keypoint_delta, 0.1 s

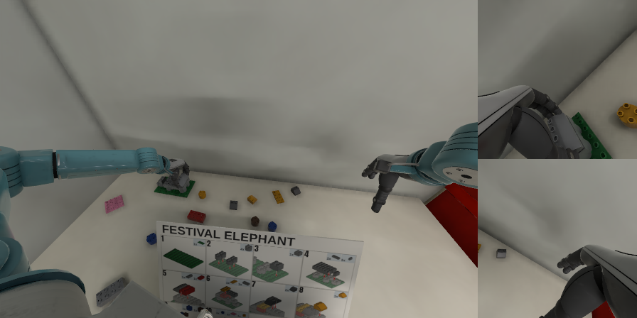R 344 327 263, 0 100 0, 40 0 92, 96, tips 15 -12 123, 21 106 124, 4 106 125. L -251 523 476, 1 100 0, -20 0 -98, 57, tips 15 -11 125, 23 -83 125, 6 -83 125. Base. Camera 586, 0 65 76, 100 0 0

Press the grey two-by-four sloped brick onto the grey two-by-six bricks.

R500500500 L501501501503500515497500487t502467493i499516498m500517496 B500500500
